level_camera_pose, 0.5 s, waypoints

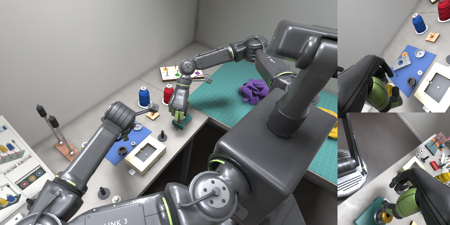R 70 698 633, 2 100 -1, -32 0 -95, 36, tips 25 24 124, 24 74 125, 7 74 125, -10 40 66, -22 39 59. L -153 591 455, -1 100 -1, 45 0 -89, 12, tips 17 -28 106, 17 -66 107, 7 -43 74, -10 -40 66, -22 -40 59. Base. Camera 782, 1 73 69, 100 -2 0
R517675408502600499468500405036t500500500i500500500m500500500r500500500l500500500 L462648364499600499545500411012t500500500i500500500m500500500r500500500l500500500 B500500500

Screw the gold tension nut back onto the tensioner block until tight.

R518675414502600500492500400041t484494500l500500499 L461648364499600499545500411012r500499499l500500499
